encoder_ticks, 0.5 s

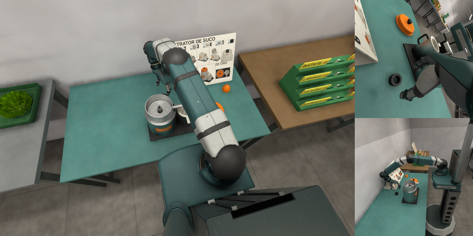R joints -11 70 54 91 159, 591 101 97, -5 21 -98, -88 -47 -5, 77, tips 15 1 124, 21 93 125, 5 92 125. Torso joints 676. Base. Head -14 63. Camera 2 158 848, 44 -11 -89, -25 -97 0
1923,2848,2662,3088,3854,77,15,1,124,21,93,125,5,92,125,676,0,0,2048,1886,2764

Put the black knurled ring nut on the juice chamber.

1917,2915,2585,3125,3941,77,15,1,124,21,93,125,5,93,125,676,0,0,2048,1887,2764
